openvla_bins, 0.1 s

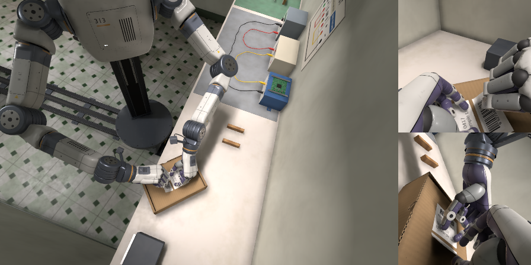R -142 198 788, 35 65 68, 91 -40 -8, 8, tips 16 30 124, 16 62 125, 7 44 74, -10 40 66, -21 39 60. L -101 191 818, -62 58 53, -46 -82 35, 16, tips 15 -25 124, 15 -69 126, 6 -43 75, -10 -40 66, -22 -39 60. Base. Camera 1720, 10 -43 -90

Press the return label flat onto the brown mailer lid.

128 128 128 128 128 128 22 128 128 128 128 128 128 128 128 128 128 128 128 128 128 128 128 128 128 128 128 128 48 128 128 128 128 128 128 128 128 128 128 128 128 128 128 128 128 128 128
